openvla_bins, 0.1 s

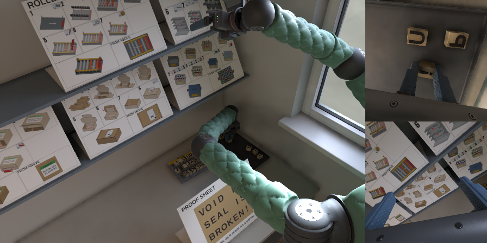R 83 -293 1058, -59 -1 81, 81 3 59, 110. L 281 104 1974, 5 74 67, 86 -37 34, 25. Base. Camera 1442, -5 -74 -67

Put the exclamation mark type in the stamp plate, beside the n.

128 128 128 128 128 128 255 128 124 125 128 128 128 0 128 128 128
